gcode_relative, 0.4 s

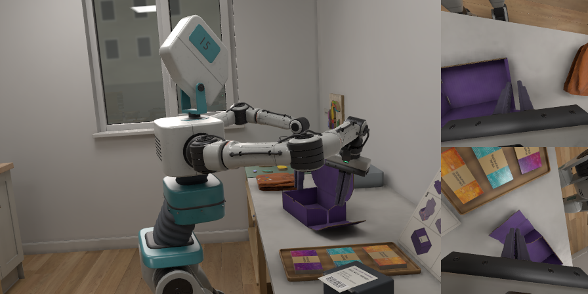R 484 -244 125, -8 24 -97, -64 73 23, 4. L 510 119 87, 0 12 -99, 3 99 12, 17. Base. Camera -211 -1413 559, 25 95 -17, 96 -26 -7

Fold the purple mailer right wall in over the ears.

T1 G91 G1 X2.4 Y-39.0 Z-10.5 A3.0 B4.2 C-15.8 S0.0
T2 G91 G1 X0.0 Y0.0 Z0.0 A0.0 B0.0 C0.0 S18.2
